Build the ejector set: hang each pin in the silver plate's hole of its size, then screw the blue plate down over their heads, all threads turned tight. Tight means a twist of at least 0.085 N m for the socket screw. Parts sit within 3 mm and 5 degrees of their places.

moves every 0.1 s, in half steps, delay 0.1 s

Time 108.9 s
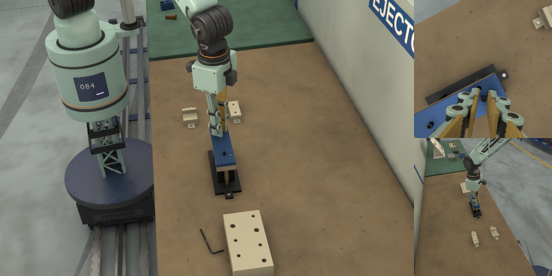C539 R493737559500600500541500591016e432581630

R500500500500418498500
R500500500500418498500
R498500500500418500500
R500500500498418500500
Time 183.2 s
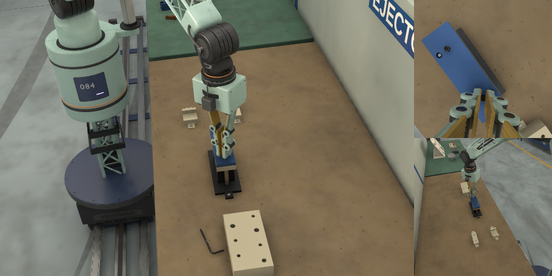C539 R496737533500600500575500434008e434595616

R500500500500580498500
R500500500500580498500
R500500500502582500500
R500500500500582500500
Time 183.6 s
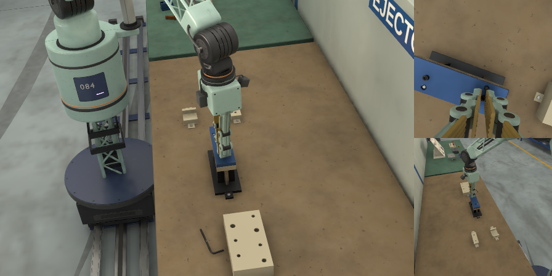C539 R496737533500600500525500403008e434595616

R500500500500582500500
R500500500500578500510
R500500500500550500508
hold
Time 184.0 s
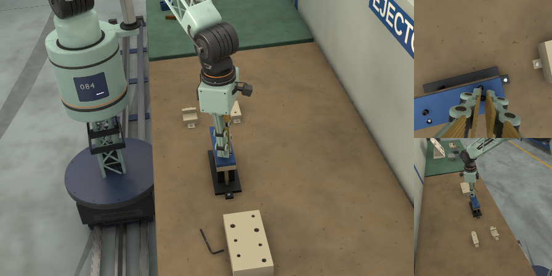C539 R496737533500600500468500405009e434595616

hold
hold
hold
R500488500500500500533
R500474500
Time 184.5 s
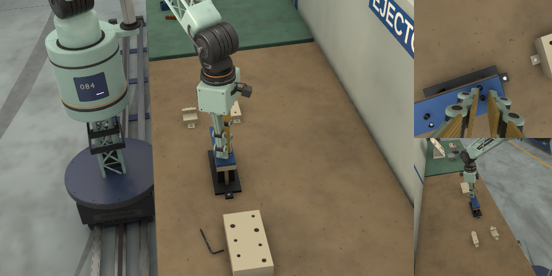C539 R496737533500600500466500406017e434595616

R500450500
R502432500
R502422500
R500426500
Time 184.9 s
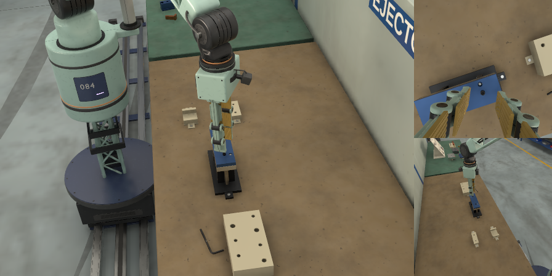C539 R496725533500600499466499406050e432591618

R498444500
R500464500
R500486500
hold
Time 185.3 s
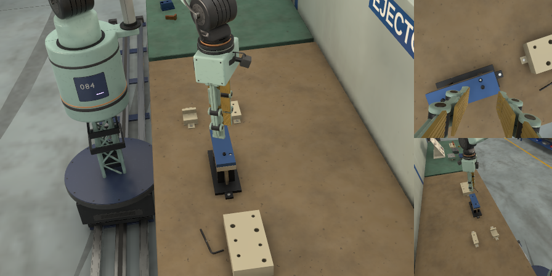C539 R496715533500600499466499406050e430587621

hold
hold
hold
hold
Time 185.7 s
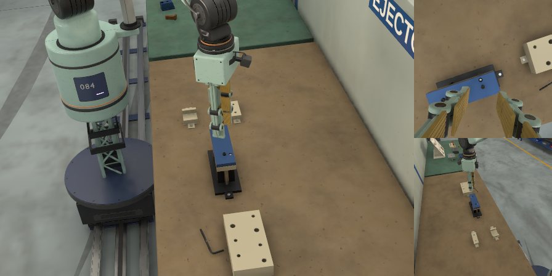C539 R496715533500600500466500406050e430587621

hold
hold
hold
hold
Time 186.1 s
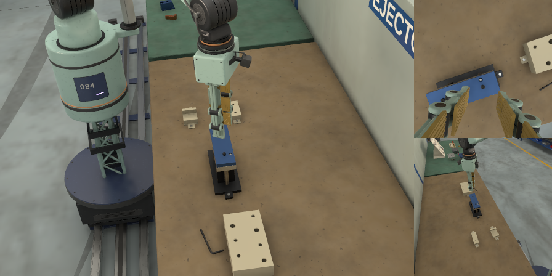C539 R496715533500600500466500406050e430587621

done
